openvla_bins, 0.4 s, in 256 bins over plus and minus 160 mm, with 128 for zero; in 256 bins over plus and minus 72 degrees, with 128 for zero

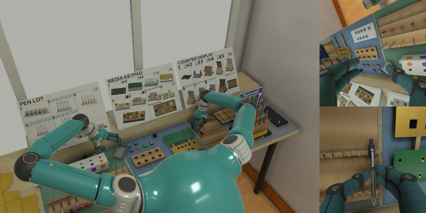R 232 130 1808, -13 81 57, -88 17 -44, 8, tips 0 -13 145, 12 12 147, -12 12 147. L -224 188 1395, 44 53 73, -88 41 24, 50, tips 0 34 145, 12 -33 147, -12 -32 146. Base. Camera 1259, 0 -78 -63

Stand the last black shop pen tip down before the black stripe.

128 128 128 128 128 128 0 128 135 125 128 124 126 128 124 126 128 128 128 128 128 128 101 128 128 128 128 128 128 128 128 128 128 128 128
